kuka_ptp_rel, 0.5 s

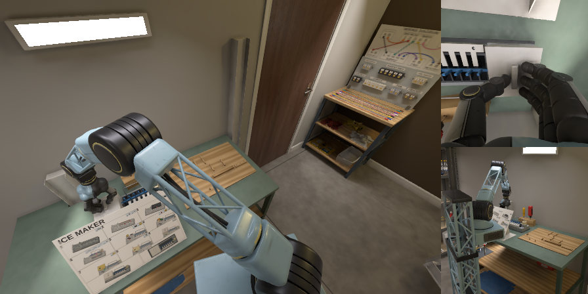R joints -47 55 5 74 1 49 -60, 575 656 137, -3 9 -100, -33 94 10, 17, tips 0 -20 174, 30 21 178, 0 21 178, -30 21 178. Torso joints 631. Base. Camera 20 184 928, 71 -17 -69, -24 -97 0

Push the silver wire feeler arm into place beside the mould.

PTP_REL {A1 0.07, A2 -0.55, A3 0.08, A4 -0.10, A5 -0.06, A6 0.66, A7 0.07}
GRIP(22.4)
SET_thumb({thumb_x 0.0, thumb_y -3.1, thumb_z 0.1})
SET_middle({middle_x 0.0, middle_y 1.1, middle_z 0.0})
SET_ring({ring_x 0.0, ring_y 1.1, ring_z 0.0})
